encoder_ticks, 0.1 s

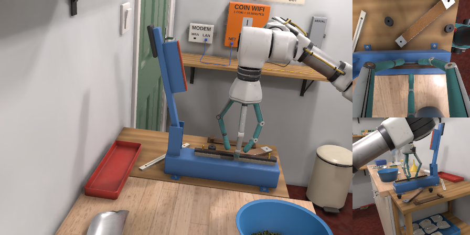R joints 129 5 -85 101 115 -92 -61, 501 157 84, 0 0 -100, -93 38 0, 41, tips 0 -27 199, 23 14 199, -23 13 199. Torso joints 170. Camera 439 1080 545, 23 -89 -39, -96 -28 8
3515,2110,1081,3195,3360,1000,1354,41,0,-27,199,23,14,199,-23,13,199,170

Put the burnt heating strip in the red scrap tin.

3506,2112,1076,3203,3348,1006,1344,34,0,-22,199,20,12,199,-19,11,199,170
